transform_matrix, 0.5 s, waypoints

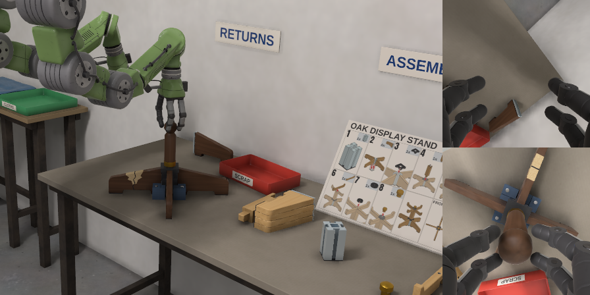R 529 22 231, 0 0 -100, 13 99 0, 33, tips 19 -25 147, 18 25 147, -18 24 146, -18 -25 146. L 552 368 263, 32 12 -94, 46 85 26, 69, tips 18 43 147, 18 -42 147, -18 -43 147, -18 43 147. Base. Camera -400 -1489 758, 57 76 -32, 81 -59 5
right matrix: -0.991 0.132 0.004 0.529 0.132 0.991 -0.002 0.022 -0.004 -0.001 -1.000 0.231; gripper: 0.033; thumb: 0.019 -0.025 0.147; index: 0.018 0.025 0.147; middle: -0.018 0.024 0.146; ring: -0.018 -0.025 0.146
left matrix: -0.829 0.457 0.324 0.552 0.514 0.850 0.116 0.368 -0.223 0.262 -0.939 0.263; gripper: 0.069; thumb: 0.018 0.043 0.147; index: 0.018 -0.042 0.147; middle: -0.018 -0.043 0.147; ring: -0.018 0.043 0.147
base: 0.000 0.000 0.000

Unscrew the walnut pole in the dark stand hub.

right matrix: -0.367 0.930 0.000 0.529 0.930 0.367 -0.006 0.022 -0.005 -0.002 -1.000 0.231; gripper: 0.034
left matrix: -0.829 0.457 0.324 0.552 0.514 0.850 0.116 0.368 -0.222 0.262 -0.939 0.263; gripper: 0.070; index: 0.018 -0.043 0.147
